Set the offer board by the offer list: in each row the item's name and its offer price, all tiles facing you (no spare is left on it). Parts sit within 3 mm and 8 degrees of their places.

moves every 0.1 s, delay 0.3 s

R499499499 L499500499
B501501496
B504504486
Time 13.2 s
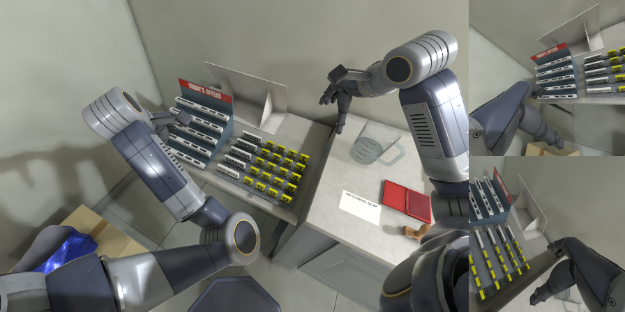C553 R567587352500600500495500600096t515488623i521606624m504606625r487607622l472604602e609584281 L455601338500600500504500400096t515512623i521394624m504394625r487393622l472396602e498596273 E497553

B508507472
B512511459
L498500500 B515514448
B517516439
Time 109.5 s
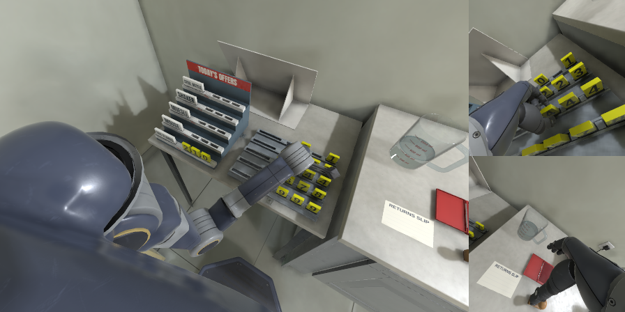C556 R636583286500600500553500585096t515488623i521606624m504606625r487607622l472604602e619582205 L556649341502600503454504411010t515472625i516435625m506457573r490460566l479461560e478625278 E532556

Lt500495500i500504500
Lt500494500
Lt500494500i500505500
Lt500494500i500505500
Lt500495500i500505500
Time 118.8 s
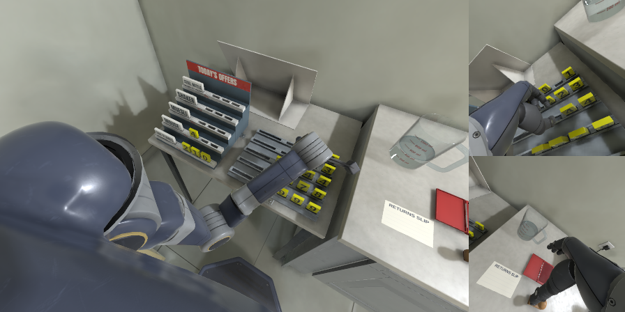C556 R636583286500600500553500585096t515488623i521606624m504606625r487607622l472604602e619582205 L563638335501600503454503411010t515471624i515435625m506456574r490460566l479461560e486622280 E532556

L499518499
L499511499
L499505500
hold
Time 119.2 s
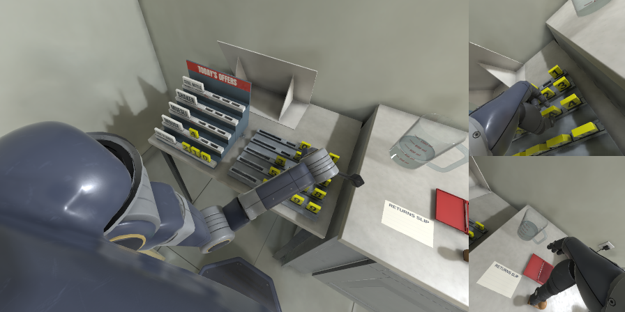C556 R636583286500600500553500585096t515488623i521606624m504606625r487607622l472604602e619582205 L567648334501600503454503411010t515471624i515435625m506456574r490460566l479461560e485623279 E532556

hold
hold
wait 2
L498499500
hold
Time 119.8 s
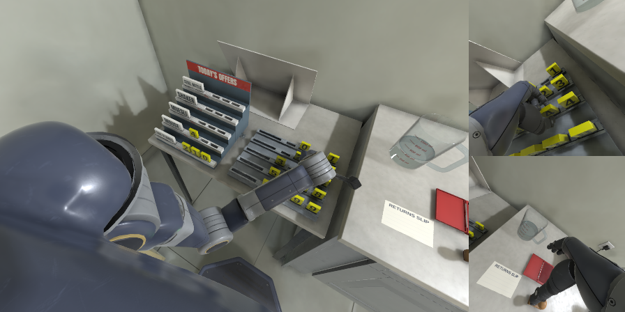C556 R636583286500600500553500585096t515488623i521606624m504606625r487607622l472604602e619582205 L567649334501600503454503411010t515471624i515435625m506456574r490460566l479461560e485623279 E532556

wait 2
Lt500496500i500504500
hold
Lt500496500i500505500
Lt500496500i500505500
Li500505500
Lt500496500i501505500
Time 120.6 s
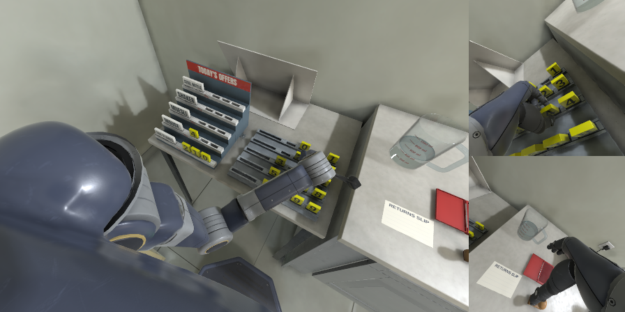C556 R636583286500600500553500585096t515488623i521606624m504606625r487607622l472604602e619582205 L567649334501600503454503411005t515468624i516438625m506456574r490460566l479461560e484623279 E532556

Lt501500500i500501500
Lt501496498i501505498m500500499r500500499l500499499
Lt501491497i502509496m500500497r500500497l500500498
Lt501489496i502511496l501500497
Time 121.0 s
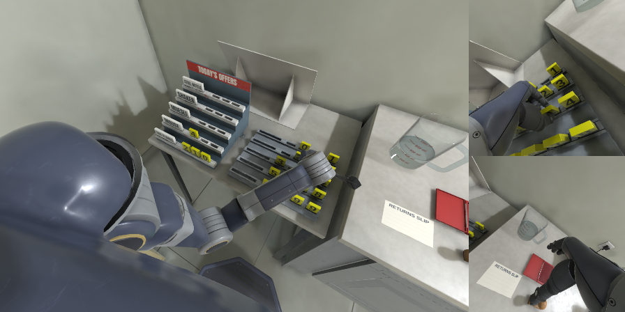C556 R636583286500600500553500585096t515488623i521606624m504606625r487607622l472604602e619582205 L567649334501600503454503411001t515465624i516442626m506456574r490460566l479461560e485623279 E532556

L499494499m500500497r500500497l501500497
L499484499m500500497r500500497
L497475500m500500497r500500497l500500498
L493469502m500500497r500500497l500500498
L480470507
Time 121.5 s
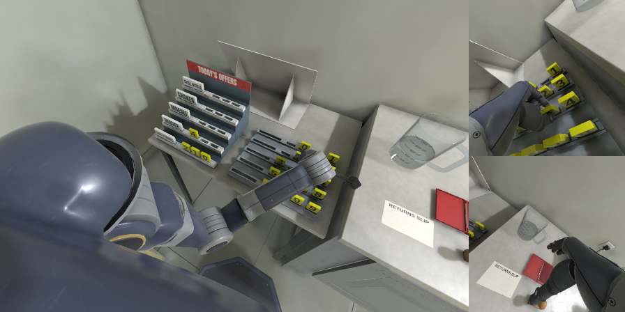C556 R636583286500600500553500585096t515488623i521606624m504606625r487607622l472604602e619582205 L567648334501600503454503411000t516464624i516444625m506456571r490460562l479461556e485623279 E532556

L463476514m500500497r500499497l500499498
L451486518
L447493519m500500497l500499498
L446497520
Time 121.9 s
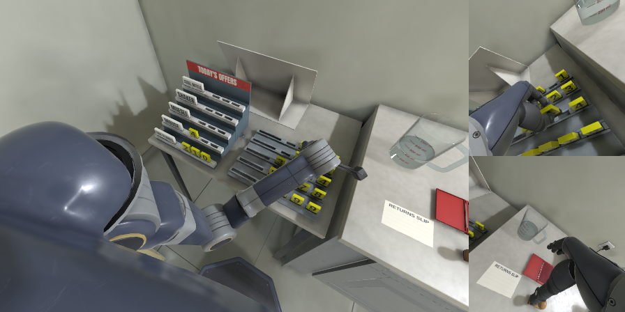C556 R636583286500600500553500585096t515488623i521606624m504606625r487607622l472604602e619582206 L561636336502600503454504411000t515464623i516444625m506456567r490460559l479461554e484623280 E532556

L446498520m500499498r499499499l500499499
L446499520
L446499519
L446499519m500500499r500498499l500499499
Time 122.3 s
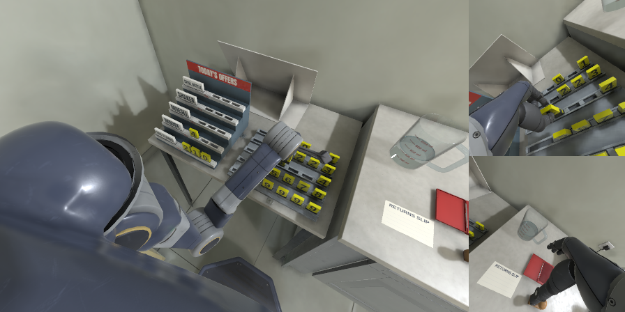C556 R636583286500600500553500585096t515488623i521606624m504606625r487607622l472604602e619582205 L539633344502600503454504411000t515464623i516444625m506456564r490459557l479460552e475626277 E532556

L446499520
L446499520
L446498520
L447498519
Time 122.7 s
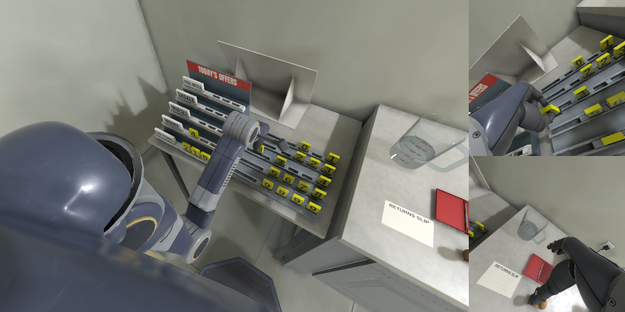C556 R636583286500600500553500585096t515488623i521606624m504606625r487607622l472604602e619582205 L516633353502600503454503411000t515464623i516444625m506455563r490458556l478458551e469627275 E532556

L447498519
L449499518
L455500516
L464502513
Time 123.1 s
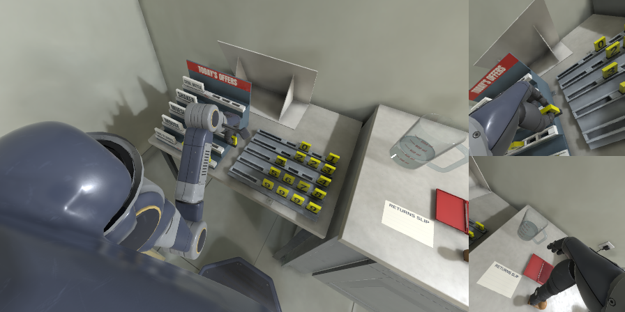C556 R636583286500600500553500585096t515488623i521606624m504606625r487607622l472604602e619582205 L493632362502600503454503411000t515464623i516444625m506455563r490457556l478458551e469627278 E532556

L472504510
L480506506
L488507503
L495506501
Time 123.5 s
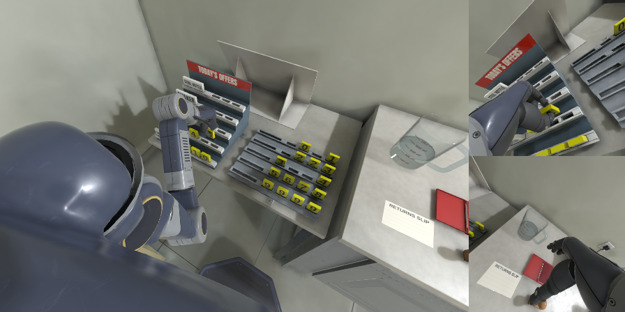C556 R636583286500600500553500585096t515488623i521606624m504606625r487607622l472604602e619582205 L475633369502600503454503411000t515464623i516444625m506455563r490457556l478458551e470625284 E532556

L498503500
hold
hold
hold
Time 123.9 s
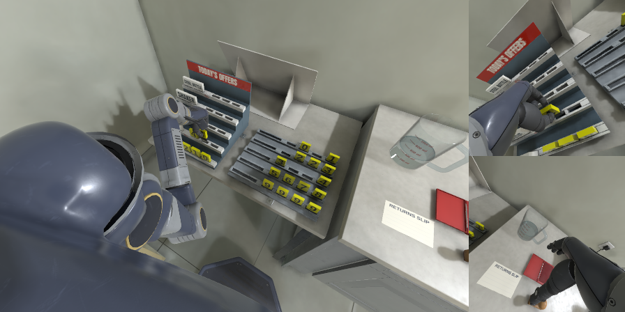C556 R636583286500600500553500585096t515488623i521606624m504606625r487607622l472604602e619582205 L471635370502600503454503411000t515464623i516444625m506455563r490457556l478458551e469625284 E532556

hold
L500499499
L500500499
L500500499
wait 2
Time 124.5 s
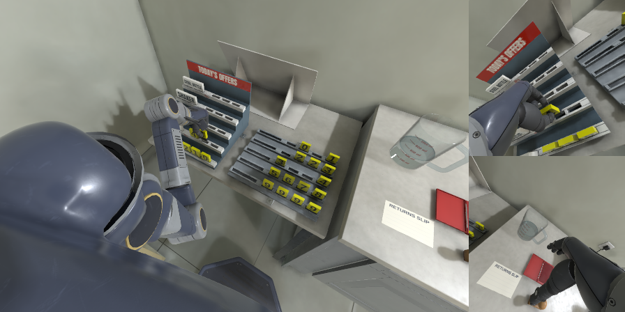C556 R636583286500600500553500585096t515488623i521606624m504606625r487607622l472604602e619582205 L471635370501600503454503411000t515464623i516444625m506455563r490457556l478458551e469626284 E532556

L499504499501500499500
L499508499502499499500
L499509499
L499508499
L499509499
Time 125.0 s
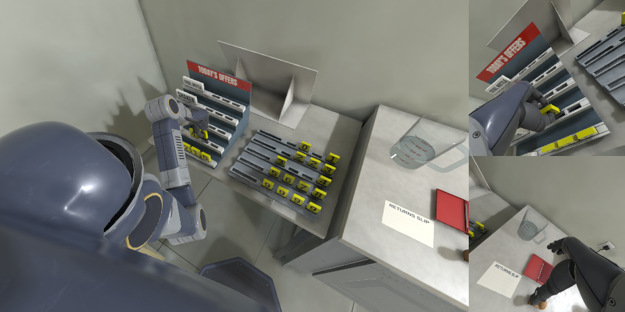C556 R636583286500600500553500585096t515488623i521606624m504606625r487607622l472604602e619582205 L471637370502600504454504411000t515464623i516444625m506455563r490457556l478458551e469626282 E532556

L499509499
L499506500
L500504500
L500503499
